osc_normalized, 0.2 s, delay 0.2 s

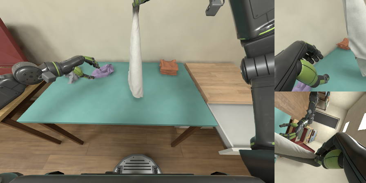R 487 2 1348, 63 66 -40, -72 69 0, 0, tips 17 43 125, 20 54 126, 4 46 125, -12 47 122, -27 49 109. L 493 223 1087, 36 -48 -80, -73 39 -57, 43, tips 15 -17 125, 21 -76 126, 4 -76 125, -12 -77 122, -28 -78 109. Base. Head 0 48. Camera 102 2 1370, 67 0 -74, 0 -100 0

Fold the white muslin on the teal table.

[-0.021, 0.014, 0.003, 0.023, -0.014, 0.158, 1.00, 0.000, 0.000, 0.000, 0.000, 0.000, 0.000, 0.000, 0.000, 0.000, 0.000, 0.000, 0.000, 0.000, 0.000, 0.000, 0.000, 0.000, 0.000, 0.000, 0.000, 0.000, 0.10, 0.000, 0.000, 0.000, 0.000, 0.000, 0.000, 0.000, 0.000, 0.000, 0.000, 0.000, 0.000, 0.000, 0.000, 0.000, 0.000, 0.000, 0.000, 0.000, 0.000]
